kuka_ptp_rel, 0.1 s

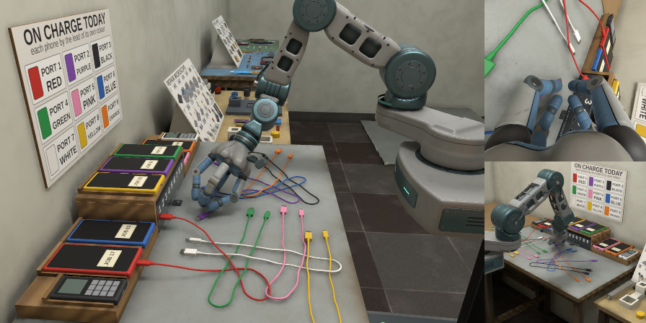R joints 54 -51 51 114 -41 -16 0, 618 52 43, 49 60 -63, 86 -22 45, 22, tips 0 -21 157, 21 0 158, 0 20 157, -20 0 157. Torso joints 592. Base. Camera 433 862 530, 11 -90 -42, -99 -12 0

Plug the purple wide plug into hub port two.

PTP_REL {A1 -0.18, A2 0.15, A3 0.74, A4 -0.45, A5 -0.04, A6 -0.23, A7 -0.17}
GRIP(22.0)
